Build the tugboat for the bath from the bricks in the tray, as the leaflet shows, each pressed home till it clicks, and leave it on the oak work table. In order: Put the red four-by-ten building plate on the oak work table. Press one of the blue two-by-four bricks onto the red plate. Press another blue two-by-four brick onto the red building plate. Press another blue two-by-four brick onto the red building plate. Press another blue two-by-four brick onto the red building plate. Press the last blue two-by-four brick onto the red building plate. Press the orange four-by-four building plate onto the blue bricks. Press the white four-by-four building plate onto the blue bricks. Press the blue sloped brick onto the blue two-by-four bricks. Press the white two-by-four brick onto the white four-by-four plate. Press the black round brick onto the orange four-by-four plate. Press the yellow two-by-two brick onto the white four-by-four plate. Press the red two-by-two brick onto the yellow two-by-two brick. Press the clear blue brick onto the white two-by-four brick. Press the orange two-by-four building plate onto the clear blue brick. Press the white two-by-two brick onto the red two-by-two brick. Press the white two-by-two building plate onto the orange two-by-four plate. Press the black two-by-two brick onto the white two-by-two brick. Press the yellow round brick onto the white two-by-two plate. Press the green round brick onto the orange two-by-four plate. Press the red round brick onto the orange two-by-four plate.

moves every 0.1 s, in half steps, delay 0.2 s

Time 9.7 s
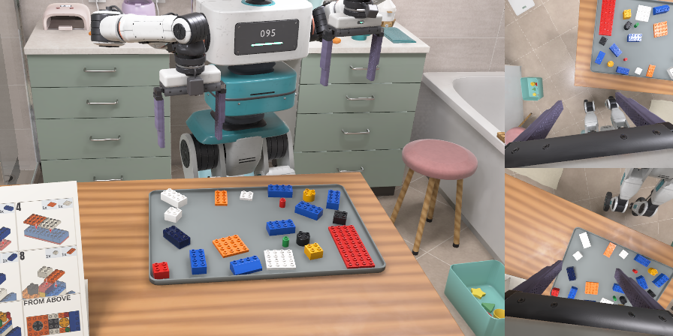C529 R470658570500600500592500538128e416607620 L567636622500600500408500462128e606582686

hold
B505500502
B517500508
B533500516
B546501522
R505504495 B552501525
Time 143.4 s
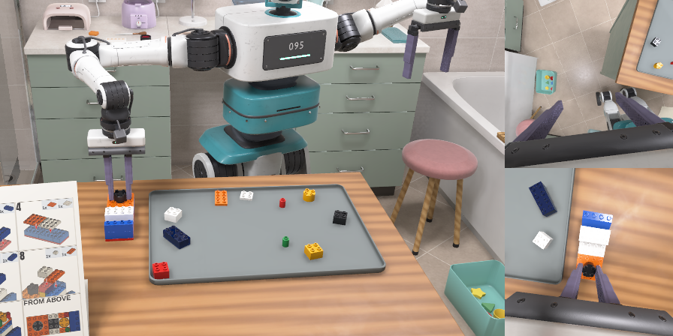C529 R427698569500600500401500485030e394631637 L625636645500600500413500451128e647596712

R500502500502500500510
hold
hold
hold
hold
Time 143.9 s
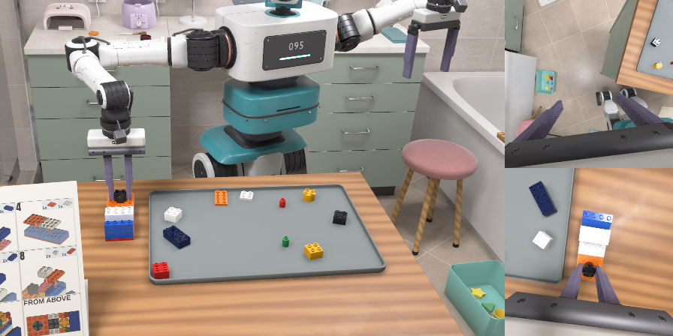C529 R427698570500600500401500485030e394631637 L625636645500600500413500451128e647596712

hold
hold
hold
R500478500
R504458498
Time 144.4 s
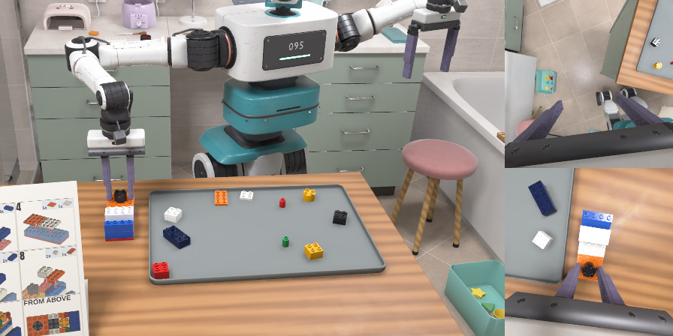C529 R427698570500600501401500485040e394631637 L625636645500600500413500451128e647596712

R530454490500498500500
R557462481500496500504
R581480472500494500500
R594498465500494500500
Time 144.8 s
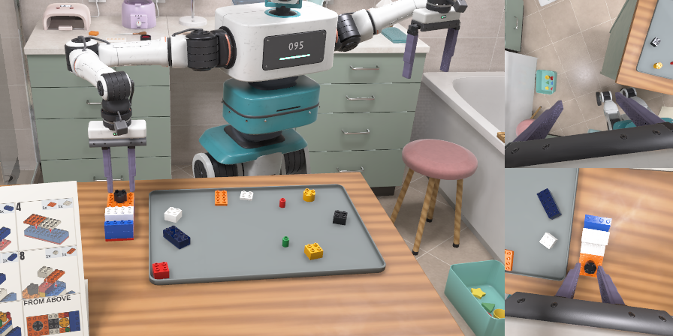C529 R433689567500600500401500483040e395630631 L624636645500600500413500451128e647596712

R600506465500496500500
R600506465500496500500
R600504465500494498500
R600506467500494498500
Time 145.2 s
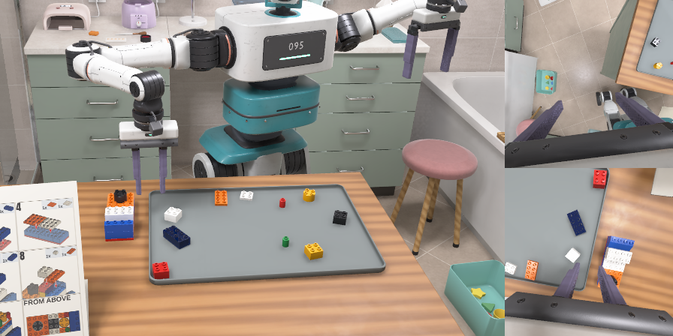C529 R455689560499600501402500479044e403628612 L624636645500600500413500451128e647596712

R600506465498496498500
R600506465498494500500e566488427 Le500500498
R600506465500494500500
R600504463498496498500
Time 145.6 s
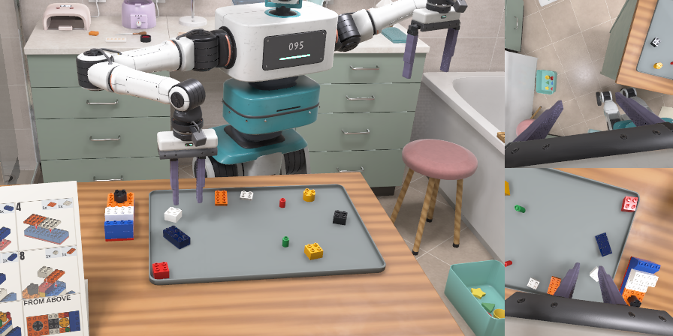C529 R475690553500600501403500476044e416626594 L624636645500600500413500451128e647596712

R600506465498494498500
R600504465
R600504465498494500500
R600506465498494500500
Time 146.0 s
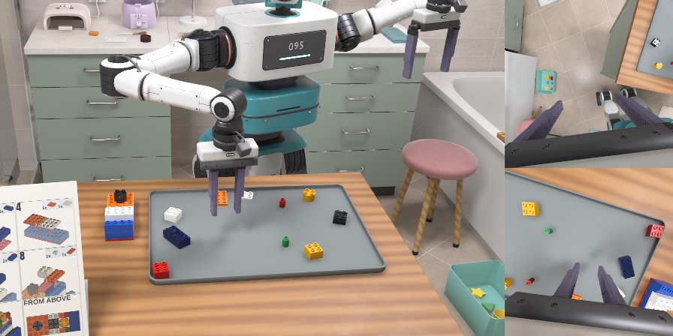C529 R498691545500600501404500472044e435625581 L624636645500600500413500451128e647596712

R600506465500494498500
R600506465500494498500
R596506467498496498500
R592506467498496498500
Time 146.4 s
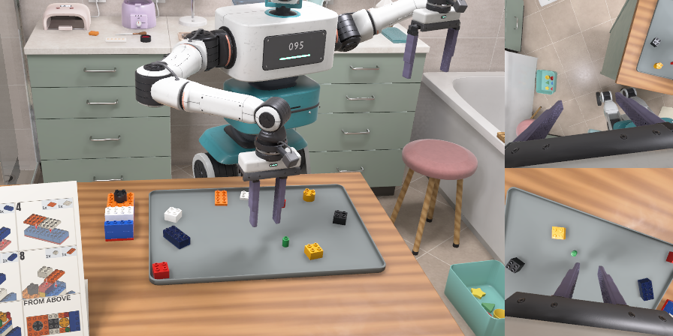C529 R523693536500600501406500467044e458626573 L624636645500600500413500451128e647596712

R579508472498496498500
R561512477498496500500
R537516484
R518518493
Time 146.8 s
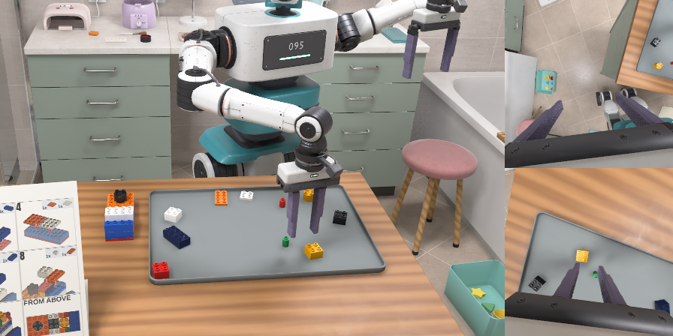C529 R541695530500600501407500464044e479627572 L625636645500600500413500451128e647596712

R504512496498500498500
hold
hold
hold
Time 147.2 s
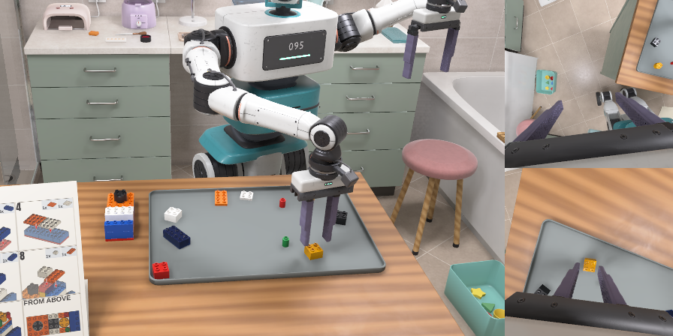C529 R543697529500600500407500464044e482628573 L624636645500600500413500451128e647596712

hold
R500518500
R498534498
R498536498
